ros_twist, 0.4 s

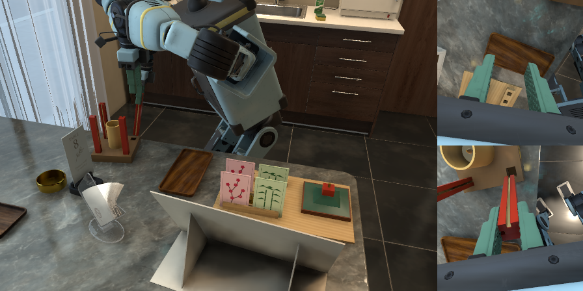R 334 -12 195, 20 8 -98, -40 -90 -15, 20. L 381 234 356, 0 0 -100, -47 -88 0, 37. Base. Camera 531 1249 783, -33 -78 -53, -93 37 3

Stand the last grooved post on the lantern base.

right_twist: {linear: {x: 0.033, y: -0.013, z: -0.037}, angular: {x: 0.00, y: 0.00, z: 0.02}}
right_gripper: {position: 0.000}
left_twist: {linear: {x: -0.001, y: 0.001, z: 0.000}, angular: {x: 0.00, y: 0.00, z: 0.00}}
left_gripper: {position: 0.037}
cmd_vel: {linear: {x: 0.000, y: 0.000}, angular: {z: 0.000}}
